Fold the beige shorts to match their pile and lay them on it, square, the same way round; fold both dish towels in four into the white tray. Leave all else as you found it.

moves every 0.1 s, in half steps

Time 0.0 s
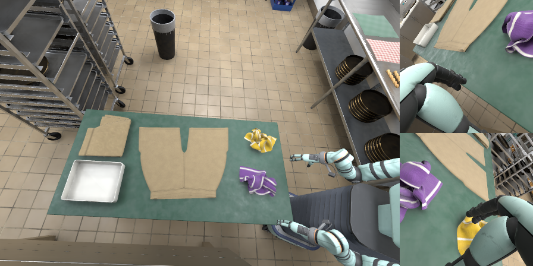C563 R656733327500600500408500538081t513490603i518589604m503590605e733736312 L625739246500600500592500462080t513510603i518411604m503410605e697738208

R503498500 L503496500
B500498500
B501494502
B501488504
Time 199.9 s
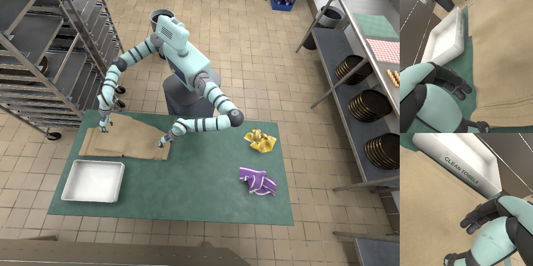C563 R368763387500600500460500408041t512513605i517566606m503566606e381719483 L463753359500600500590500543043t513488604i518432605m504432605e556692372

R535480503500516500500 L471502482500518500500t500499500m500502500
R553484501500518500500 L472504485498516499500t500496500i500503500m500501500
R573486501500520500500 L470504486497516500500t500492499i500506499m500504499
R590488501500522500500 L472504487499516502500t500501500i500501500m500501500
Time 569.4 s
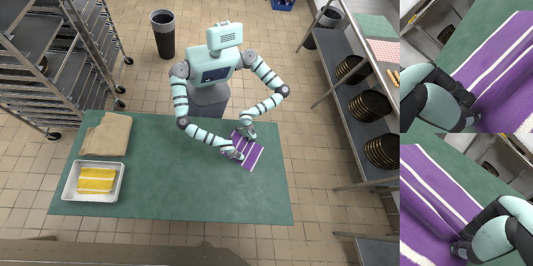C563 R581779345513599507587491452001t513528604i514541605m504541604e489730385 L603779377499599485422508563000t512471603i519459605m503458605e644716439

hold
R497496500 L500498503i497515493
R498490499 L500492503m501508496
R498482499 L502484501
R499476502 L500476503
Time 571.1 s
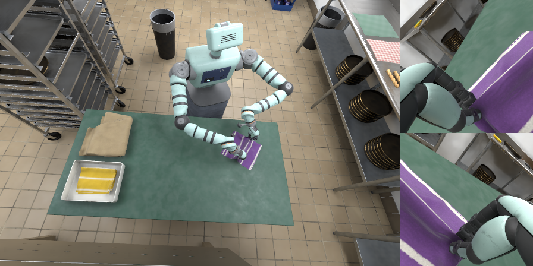C563 R581767345514599506587491452000t514528604i517541605m504541604e487724382 L603767378500599485423510562000t512471604i519459605m505457606e646709439

R498456503 L499456502498502499500
R498452503500500497500 L499452502498502499500
R499450502500500497500 L500448503498502499500
R498448503498502496500 L499446502497502498500
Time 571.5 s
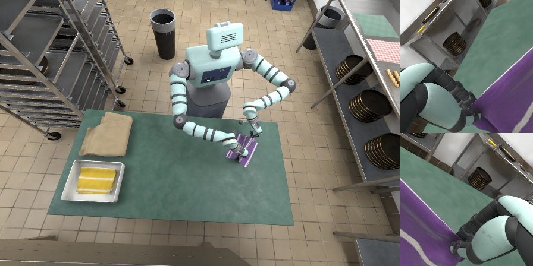C563 R581757345516599505587489451000t514528604i517541605m504541604e485720381 L604757378501599484423511563000t512471604i519459605m505457606e647703440

R494446501496504495500 L497446500496504495500
R491446499496506495500 L497448498496506495500
R489448495496508495500 L495450494496506495500
R487450491496508495500 L492450487495508494500
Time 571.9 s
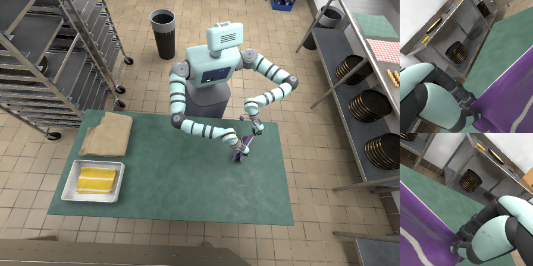C563 R580745344520598501583484447000t514528604i517541605m504541604e482715380 L603745376504598480427517566000t512471604i519459605m505458606e647697440

R484454488496508492500 L491452481495508494500
R480456486496506492500 L491456479495506494500
R480460486496506495500 L489460477493506495500
R480464486496506495500 L490464480495506497500
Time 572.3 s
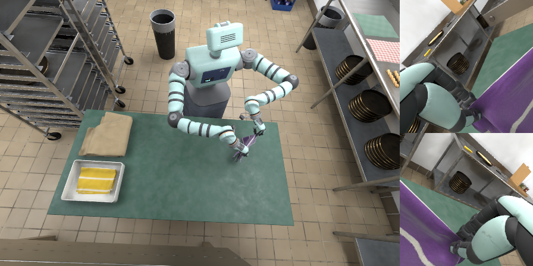C563 R576736340524597497580478444000t514528604i517541605m504541604e478711379 L601736371507597476431522569000t512471604i519459605m505458606e645693438

R484470488498506496500 L493470483495506497500
R485476490498504496500 L493476485497504498500
R492484494 L496484492498502499500
hold
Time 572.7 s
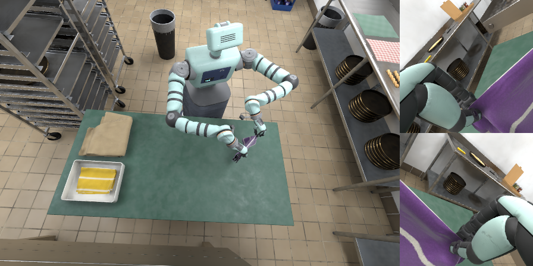C563 R574732338527596495578476442000t514528604i517541605m504541604e476710379 L600732368508596474433524571000t512471604i519459605m505458606e644691437

hold
hold
hold
hold
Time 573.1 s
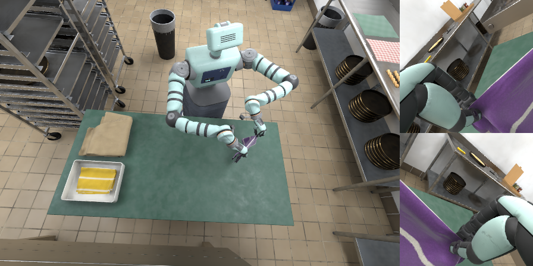C563 R574732338527596495578476442000t514528604i517541605m504541604e476710379 L600732368508596474433524571000t512471604i519459605m505458606e644691437

hold
hold
hold
hold
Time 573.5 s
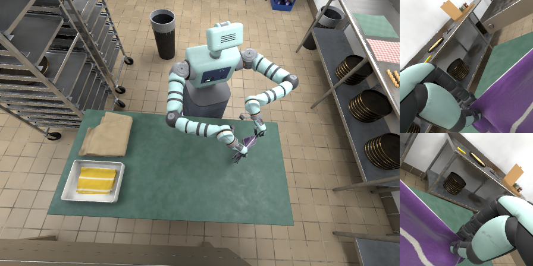C563 R574732338527596495578476442000t514528604i517541605m504541604e476710379 L600732368508596474433524571000t512471604i519459605m505458606e644691437

hold
hold
hold
hold
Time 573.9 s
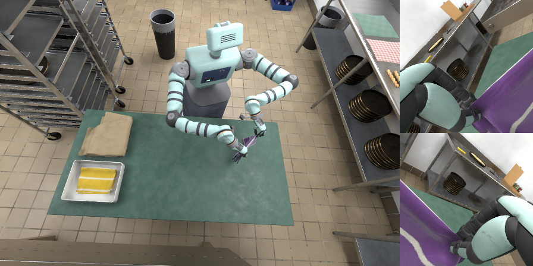C563 R574732338527596495578476442000t514528604i517541605m504541604e476710379 L600732368508596474433524571000t512471604i519459605m505458606e644691437

R492486497500504500500 L496486495500504500500
R489476492500506500500 L493474485500506500500
R487468488500506500500 L491468481500506500500
R483464486500508500500 L491464479500508500500
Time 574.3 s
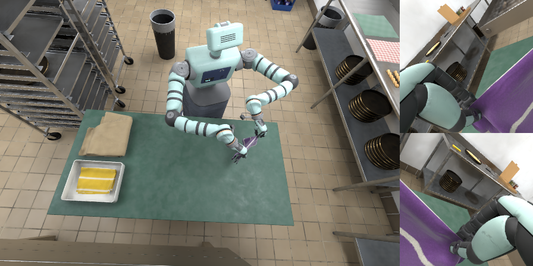C563 R572728336526596494576476439000t514528604i517541605m504541604e475707379 L599728364507596474436524573000t512471604i519459605m505457606e642690436

R482460484502508501500 L490460473500510500500
R481456482502510501500 L489458470500510500500
R481452479499510502500 L488454469500510500500
R478450479499510502500 L487450466500510500500
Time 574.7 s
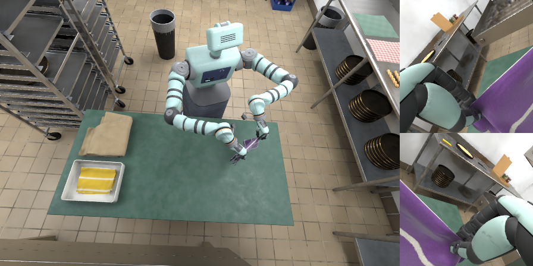C563 R567718330525597493571477433000t514528604i517541605m504541604e475702378 L596718356505597475442523578000t512471604i518459605m505457606e639688434

R476448478500512500500 L487448466499512502500
R477446477500512500500 L486446465499512502500
R476446475500512500500 L487446464500512500500
R475446477502514501500 L485446462500514500500
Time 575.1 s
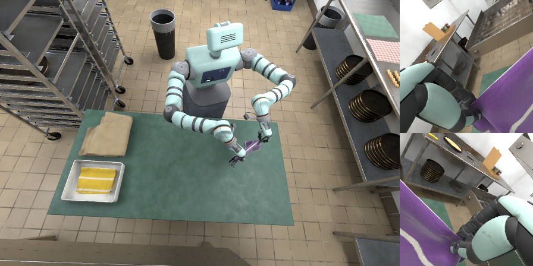C563 R562707324524597491564477427000t514528604i517541605m504541605e475695379 L593707348502597475449522583000t512471604i518459605m505457606e634685431

R476446478502514501500 L485446462499512502500
R477446477499512502500 L487446464499512502500
R477446477499512502500 L488448465500512500500
R478450479500512500500 L490448466498512499500
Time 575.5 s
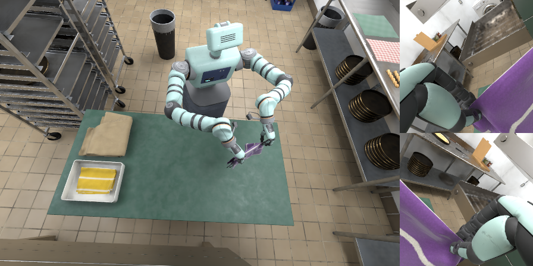C563 R557696319522597490557478421000t514528604i517541605m504541605e476688379 L591696339499597476457521588000t512471604i518459605m505457606e627681427

R480452480500510500500 L490452469497510500500
R481456482500510500500 L489454470499510502500
R483460486499510502500 L490460473500510500500
R485462487499508502500 L492464477498508499500
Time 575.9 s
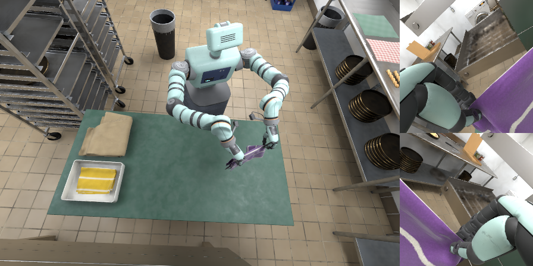C563 R553687314521597488551479417000t513528604i517541605m504541605e479682380 L588687332497597477464521591000t512471604i518459605m505457606e618677424

R487466488500506500500 L493466483497506500500
R490472490500506500500 L493472485499506502500
R493484495 L497484493
L500494500
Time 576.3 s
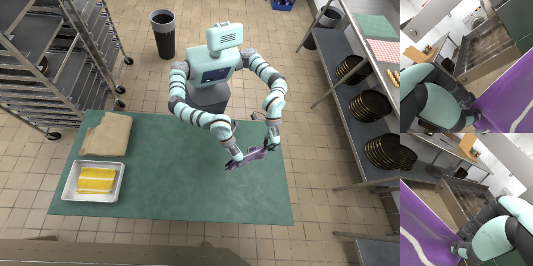C563 R551683312521597488549479415000t513528604i517541605m504541605e482679381 L587683328495597477467521592000t512471604i518459605m505458606e612675422

R499496504
hold
hold
hold
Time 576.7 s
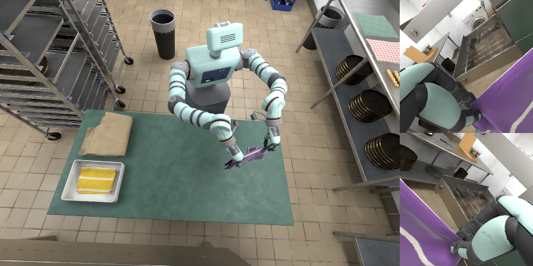C563 R551683312520597488549479415000t513528604i517541605m504541605e482679381 L587683328495597476467521592000t512471604i518459605m505458606e612675422

L503496507
R501498506
hold
hold
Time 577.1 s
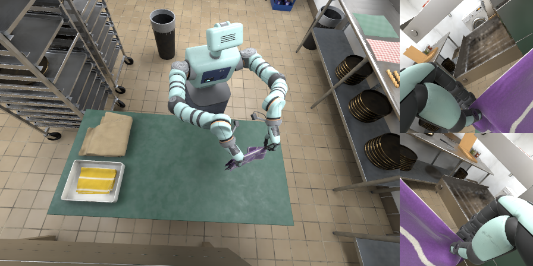C563 R551683312520597488549479415000t513528604i517541605m504541605e482679381 L587682329495597476467521592000t512471604i518459605m505458606e613675422

hold
hold
hold
hold
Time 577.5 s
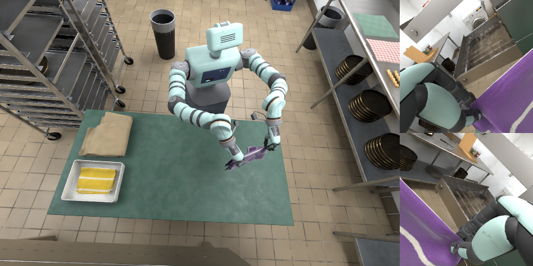C563 R551683312520597488549479415000t513528604i517541605m504541605e482679381 L587682329495597476467521592000t512471604i518459605m505458606e613675422

B500499500
B498493496
B495483490
B492470484
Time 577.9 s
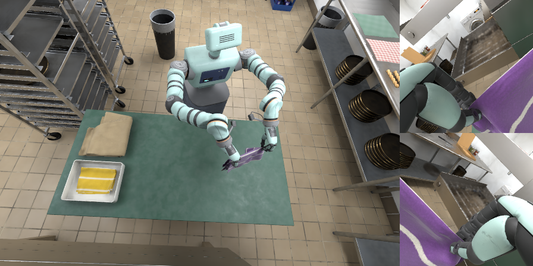C563 R545683311519597487547480414000t513528604i517541605m504541605e476679382 L581683327494597476469521593000t512471604i518459605m505458606e608675421

L482494504 B489459478
B486450473
B484444469
B483441467
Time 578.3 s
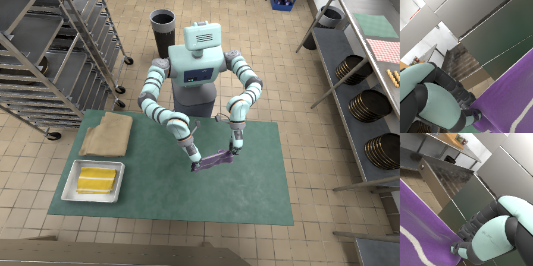C563 R508683310519597486540479411000t513528604i517541605m504541605e445679385 L546683323493597477476521595000t512471604i518459605m505458606e580675414

B483441467
B483443468
B485448471
B487455475
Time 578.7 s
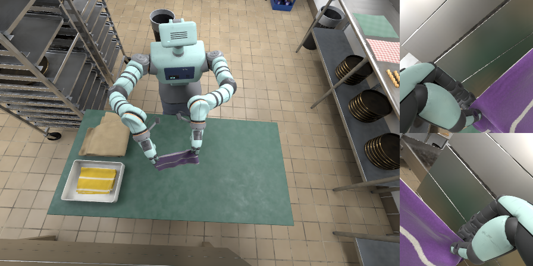C563 R460683313518597484531479407000t513528604i517541605m504542605e410679393 L498682322491597478486521597000t512471604i518459605m505458606e547675409

Rm500494497 L509498504500500500500 B490464480
B493476487
L513498502 B497488494
B500493496
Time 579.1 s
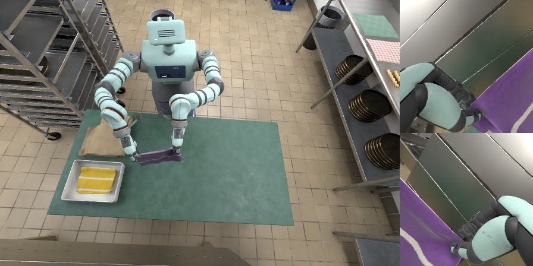C563 R444683315518597484528479406000t513528604i517541605m503541605e395679398 L483682323491597478489521597000t512471604i518459605m505458606e531675408

B501487493
B502475487
B503462481
B503452475
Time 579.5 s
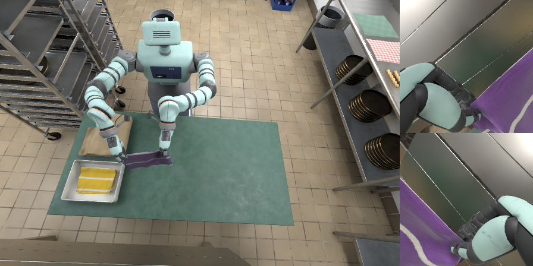C563 R425683314516597483523479405000t513528604i517541605m503541605e379679399 L465683320489597479494521598000t512471604i518459605m505458606e516675404

B503444471
B504439469
B504438469
B503440469
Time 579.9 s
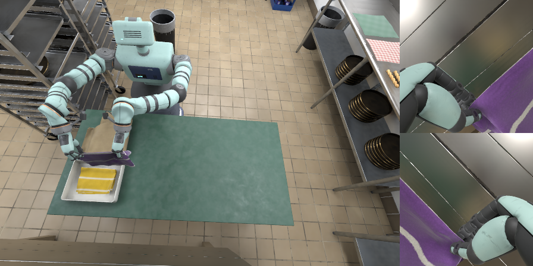C563 R380683315515597481514479403000t513528604i517541605m503541605e345679404 L420683317487597480503521598000t512471604i518459605m505458606e482675396

B503443470
B503448473
B503457478
B502467483
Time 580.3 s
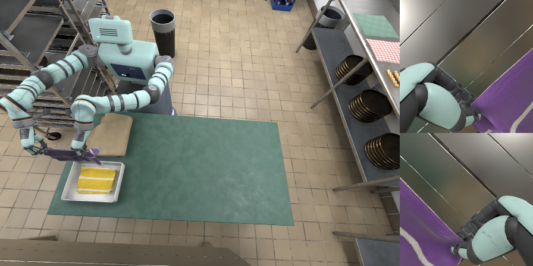C563 R344683320514597480506479402000t513528604i517541605m503541605e316679412 L384682319486597481511521597000t512471604i518459605m505458606e452675392

B502479489
hold
hold
hold
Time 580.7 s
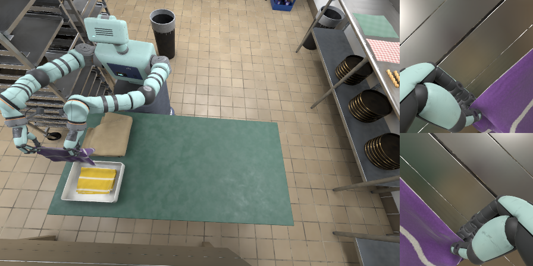C563 R341683320513597480505479402000t513528604i517541605m503541605e309679413 L381682319485597481512521597000t512471604i518459605m505458606e445675391

hold
hold
hold
hold
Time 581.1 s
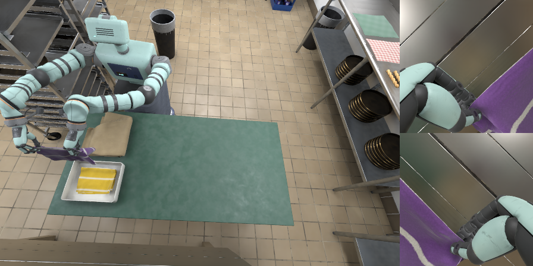C563 R339683321513597480505479402000t513528604i517541605m503541605e309679414 L379682319486597481512521597000t512471604i518459605m505458606e444675391

hold
hold
hold
hold
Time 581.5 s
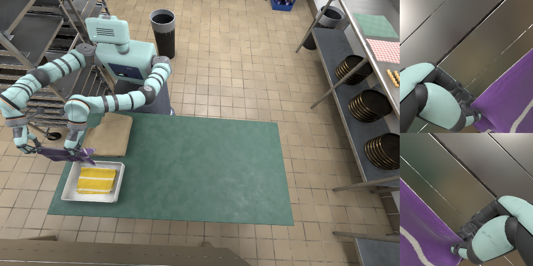C563 R340683321513597480505479402000t513528604i517541605m503541605e309679414 L380682319485597481512521597000t512471604i518459605m505458606e444675391

hold
hold
hold
hold
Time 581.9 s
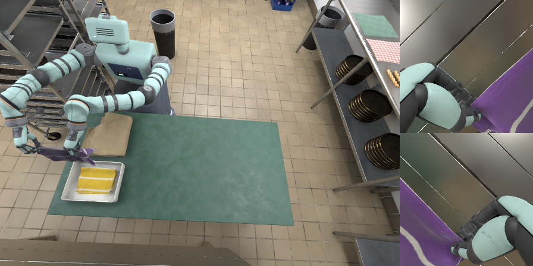C563 R340683321513597480505479402000t513528604i517541605m503541605e309679414 L380682319486597481512521597000t512471604i518459605m505458606e444675391

R502498504 L502498504
R500508503e506516492 L502508501e492516494
R500522500e503536485 L502522501e492538487
R501536498e501550481 L501536498e495556479
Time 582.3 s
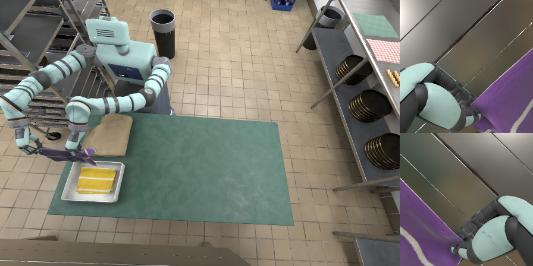C563 R340687320513597480505479402000t513528604i517541605m503541605e309683413 L380686319486597481512521597000t512471604i518459605m505458606e444679390

R500548497503500500500e496558482 L502548497503500500500e498562479
R501546498e493556483 L501546498e501558478
R503542502e491558481 L500542503e501560478
R501538506e491558481 L504540505e499562477
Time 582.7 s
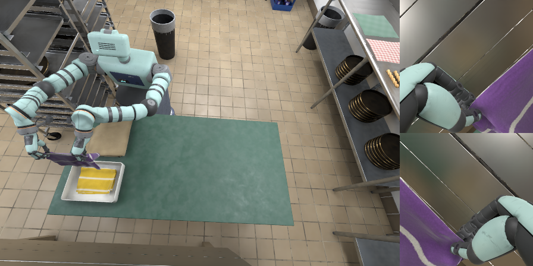C563 R340699319513597481505481402000t513528604i517541605m503541605e306696409 L379698318486597482512520597000t512471604i518459605m505458606e445692385

R501534506e493552483 L504534505e500554480
R502530504e496548482 L502530504e498548482
R500534503e496550482 L502534504e497552480
R500530503e496544482 L502532501e497548480
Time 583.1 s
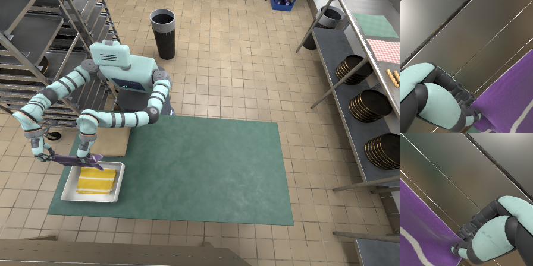C563 R340706319513597481505480402000t513528604i517541605m503541605e303707406 L380706318486597482512520597000t512471604i518459605m505458606e446704381

R500530503e496546482 L502532501e497548480
R502534504e496548482 L502532504e497550480
R503528502e494542484 L502528504e498544482
R502528504e496544482 L504528505e498546479
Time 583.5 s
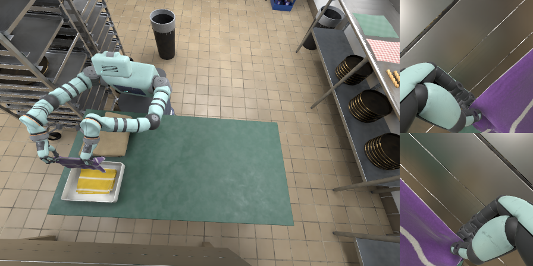C563 R340715319513597481505480402000t513528604i517541605m503541605e301717403 L380714318486597482512520597000t512471604i518459605m505458606e446714377

R501532506e494550481 L504534505e496552478
R502532504e494548481 L502532504e498550479
R501530506e494548481 L501530506e498548479
R501526508e494546481 L503526507e495546479
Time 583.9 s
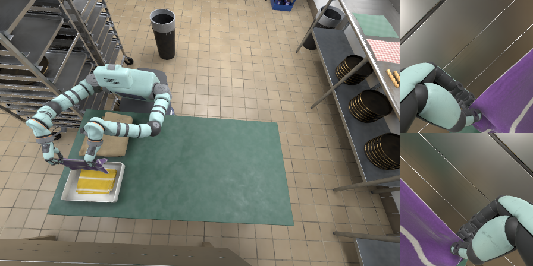C563 R340723320513597481505480402000t513528604i517541605m503541605e298727400 L380722318486597482512520597000t512471604i518459605m505458606e447725372

R501516508499500502500e496538482 L503516510e496540482
R501502508e500526486 L503502510497500500500e496524488
R503492510497500500500e500510493 L503492510
hold
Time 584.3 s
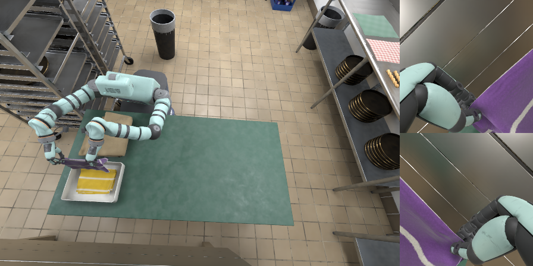C563 R340724320512597480505479402000t513528604i517541605m503541605e297732397 L380723319486597481512521597000t512471604i518459605m505458606e446729369

hold
R502500501
hold
hold
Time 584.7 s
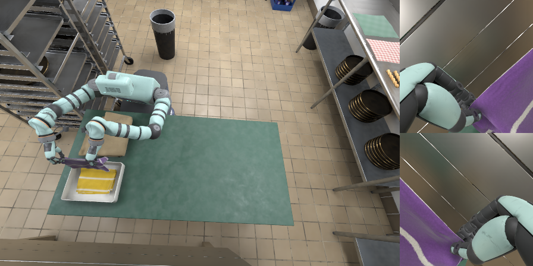C563 R340723321513597479505479402000t513528604i517541605m503541605e297732398 L380723319486597481512521597000t512471604i518459605m505458606e446729369

hold
R500498503
hold
hold
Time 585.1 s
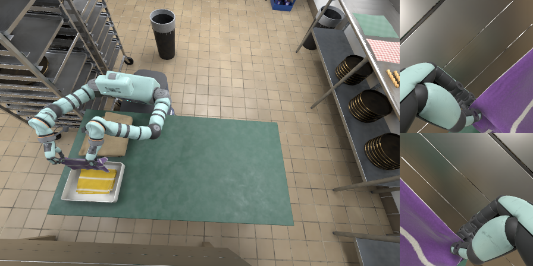C563 R340723321513597480505479402000t513528604i517541605m503541605e297732398 L380723319486597481512521597000t512471604i518459605m505458606e446729369

hold
hold
hold
hold
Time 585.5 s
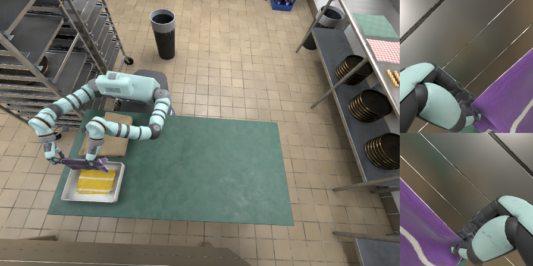C563 R340723321513597480505479402000t513528604i517541605m503541605e297732398 L380723319486597481512521597000t512471604i518459605m505458606e446730369

hold
hold
hold
hold
